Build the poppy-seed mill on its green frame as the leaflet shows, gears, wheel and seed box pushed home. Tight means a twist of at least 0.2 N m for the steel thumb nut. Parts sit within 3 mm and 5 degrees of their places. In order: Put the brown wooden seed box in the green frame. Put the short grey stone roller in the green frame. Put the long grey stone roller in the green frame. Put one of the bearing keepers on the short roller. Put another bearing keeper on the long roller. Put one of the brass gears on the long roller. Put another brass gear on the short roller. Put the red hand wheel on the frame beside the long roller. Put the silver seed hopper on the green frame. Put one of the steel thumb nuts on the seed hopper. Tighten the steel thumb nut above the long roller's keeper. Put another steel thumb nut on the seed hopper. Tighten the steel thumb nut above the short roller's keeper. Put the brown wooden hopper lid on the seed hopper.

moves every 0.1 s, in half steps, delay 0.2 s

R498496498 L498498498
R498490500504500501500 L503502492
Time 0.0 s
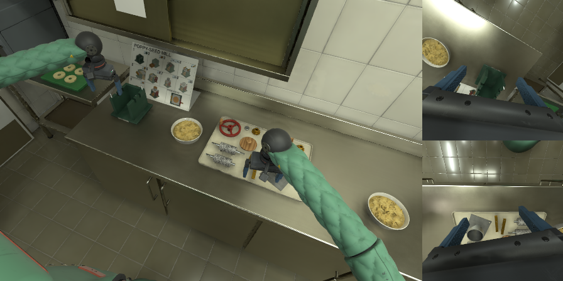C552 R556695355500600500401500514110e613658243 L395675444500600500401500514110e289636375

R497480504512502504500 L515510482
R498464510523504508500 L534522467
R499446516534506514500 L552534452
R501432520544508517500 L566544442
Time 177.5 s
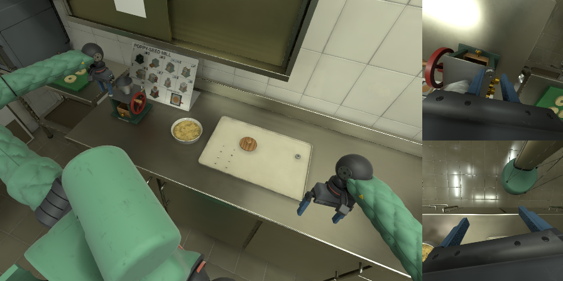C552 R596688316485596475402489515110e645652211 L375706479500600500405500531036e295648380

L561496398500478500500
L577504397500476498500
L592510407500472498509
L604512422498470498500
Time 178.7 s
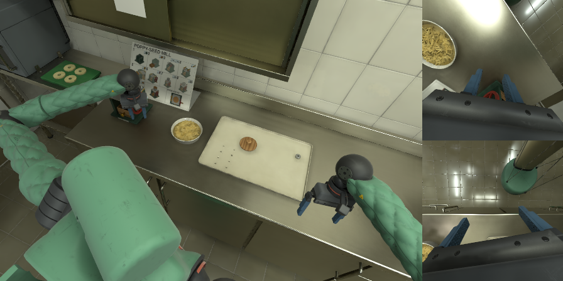C552 R596688316485596475402489515110e645652211 L429709438500600500403500476045e314688400

L622512473500468500500
L626512474500468500500e638568573
L632512475500466498500e635544568
L631512479500466498500e630522563
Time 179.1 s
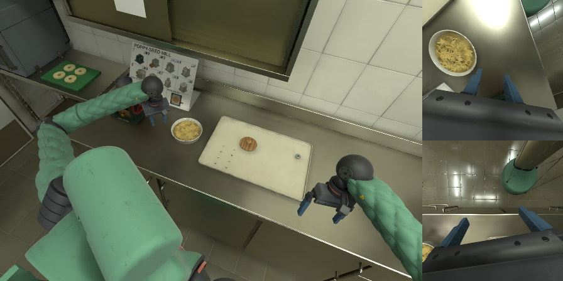C552 R597688316485596475402489515110e645652211 L455713433500600500411500455045e341708416

L635512479500466498500e630508561
L633512481500466498500e618474562
L602510486500472498500e583460548
L545504495e539474522
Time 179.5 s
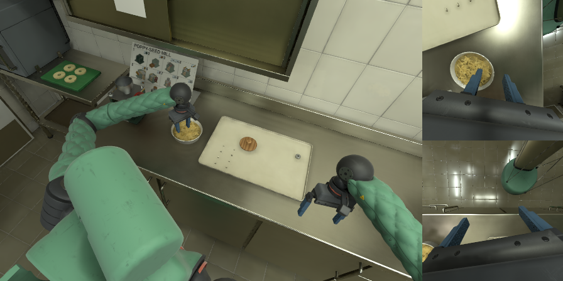C552 R597688316485596475402489515110e645652211 L484716428500600500425500434045e367708429

L506498499e507492505
hold
hold
hold
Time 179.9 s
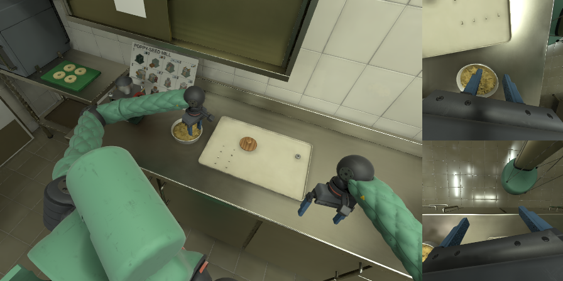C552 R597688316485596475402489515110e645652211 L490716428500600500429500429045e372704432

L498500500
L496500501
L493500503
hold
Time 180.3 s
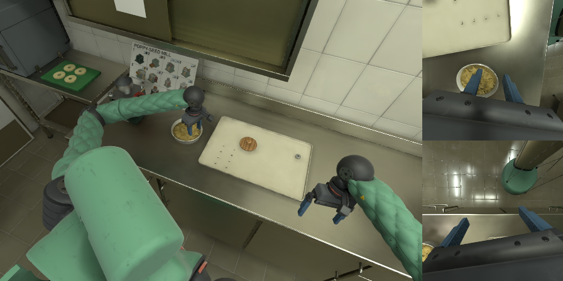C552 R597688316485596475402489515110e645652211 L490717428500600500429500430045e371704432

hold
hold
L498498500
L529502497500492500500e530486515
L581508491500478500500e573452536
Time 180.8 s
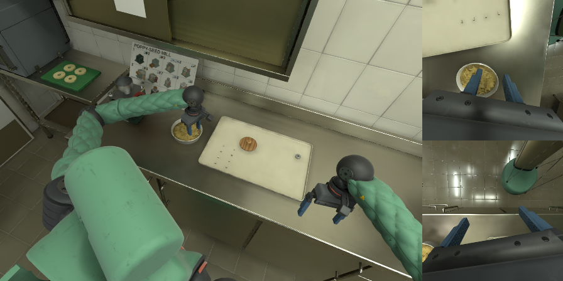C552 R597688316485596475402489515110e645652211 L490717428500600500429500430045e371704432

L622510487500470500500e607422550
L634510487500466500500e616406549
L631512489500466498500e622428536
L631510489500466498500e633474519
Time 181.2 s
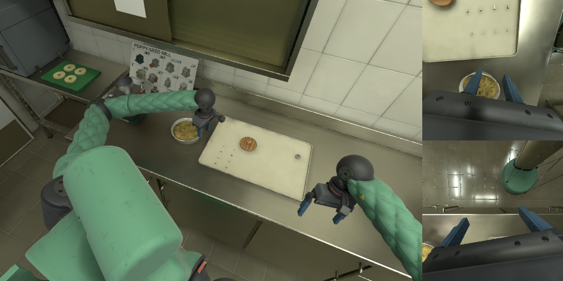C552 R597688316485596475402489515110e645652211 L508719426500600500442500419045e390690440

L631512491500466498500e639506506
L633512491500464498500
L633512491500466498500
L633512491500466498500
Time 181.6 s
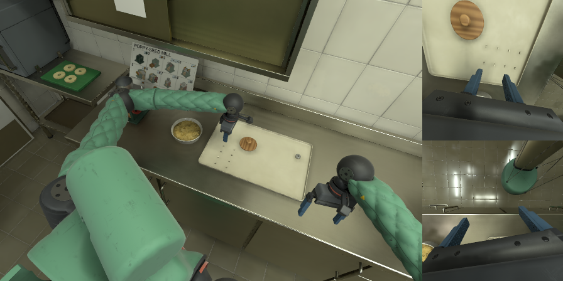C552 R597688316485596475402489515110e645652211 L537722424499600500464500407045e417687442

L631512493500466498500
L633512493502466498500
L632512495502466498500
L634512495501466496500
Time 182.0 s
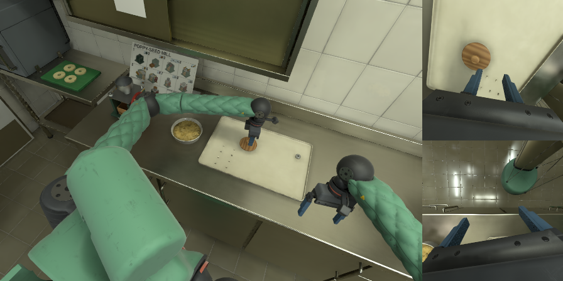C552 R597688316485596475402489515110e645652211 L566726423499600499489499401045e445688438

L634510495501466496500
L634512495502466498500
L626514496502468498500
L618520497500470498500
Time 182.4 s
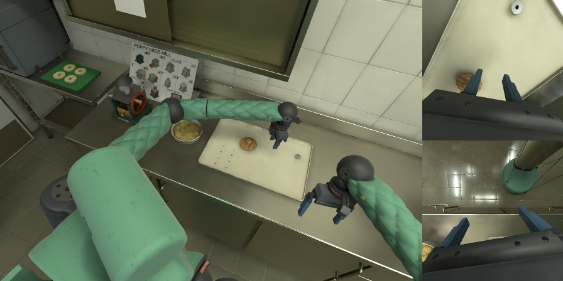C552 R597688316485596475402489515110e645652211 L595729422500600499514499401045e473686427

L596526497502474498500
L573530498502480498500
L551530498500486498500
L528528501
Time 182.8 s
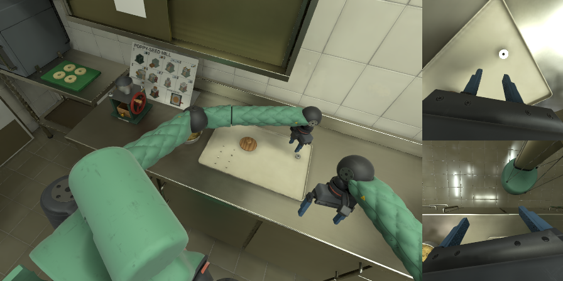C552 R597688316485596475402489515110e645652212 L619734421499600500534500406045e494685414

L512522500503498496500
L500512500502498498500
hold
hold
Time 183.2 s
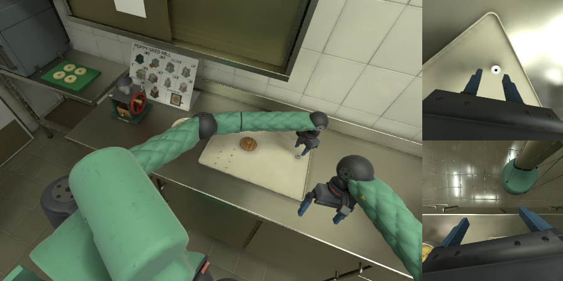C552 R597688316485596475402489515110e645652212 L625740421500600500539500408045e498686410

L498498498
hold
hold
hold
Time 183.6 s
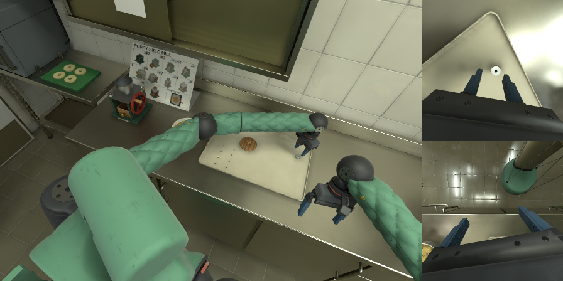C552 R597688315485596475402489515110e645652212 L625740421500600500539500408045e498687410

hold
hold
L494494497
hold
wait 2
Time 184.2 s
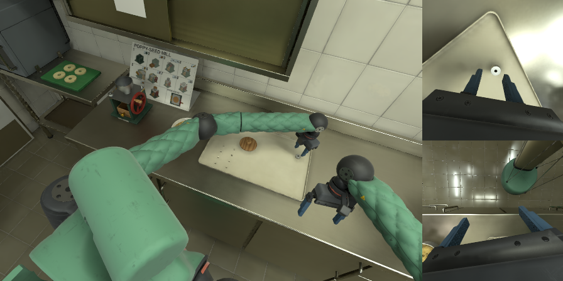C552 R597688316485596475402489515110e645652212 L625740421500600500539500408045e497687410

L497506493
L498520489
L498534488498502500500
L498540488
L497530491
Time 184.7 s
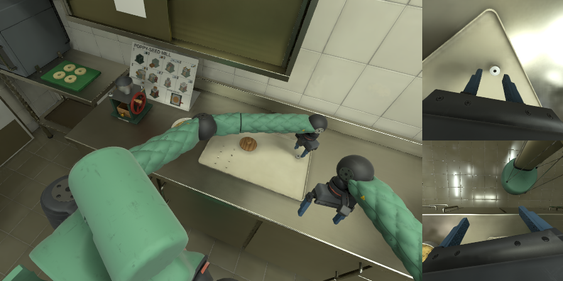C552 R597688316485596475402489515110e645652212 L625744420500600500539500408045e498689409

L499518496500500498460
L498508500500500498460
L496504499500500500460
L496500499500500500460
